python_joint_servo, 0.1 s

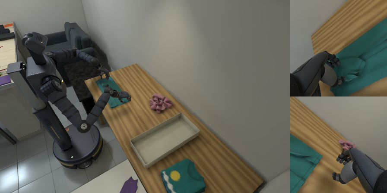R joints 23 45 -22 114 32 -72 29, 558 -273 903, 14 1 -99, 99 8 14, 40, tips 15 19 124, 21 74 125, 4 74 125, -12 75 121, -28 77 109. L joints 66 44 -79 113 50 -84 74, 494 148 880, -23 -2 -97, -97 -8 24, 40, tips 15 -19 124, 21 -74 125, 4 -74 125, -12 -75 122, -28 -76 109. Torso joints 691. Base. Camera 265 -1228 1896, 33 64 -69, 89 -46 0
right.servo_j([0.396, 0.786, -0.387, 1.993, 0.553, -1.256, 0.514])
right.gripper.move(0.040)
right.move_thumb(0.015, 0.019, 0.124)
right.move_index(0.021, 0.074, 0.125)
right.move_middle(0.004, 0.074, 0.125)
right.move_ring(-0.012, 0.075, 0.121)
right.move_little(-0.028, 0.077, 0.109)
left.servo_j([1.159, 0.761, -1.385, 1.978, 0.868, -1.472, 1.285])
left.gripper.move(0.040)
left.move_thumb(0.015, -0.019, 0.124)
left.move_index(0.021, -0.074, 0.125)
left.move_middle(0.004, -0.074, 0.125)
left.move_ring(-0.012, -0.075, 0.122)
left.move_little(-0.028, -0.076, 0.109)
torso.move(0.691)
base.move(0.000, 0.000, 0.000)

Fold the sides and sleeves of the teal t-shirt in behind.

right.move_thumb(0.015, 0.018, 0.124)
right.move_ring(-0.012, 0.074, 0.122)
left.servo_j([1.146, 0.738, -1.388, 1.942, 0.888, -1.467, 1.274])
left.move_thumb(0.015, -0.019, 0.125)
left.move_little(-0.028, -0.077, 0.109)
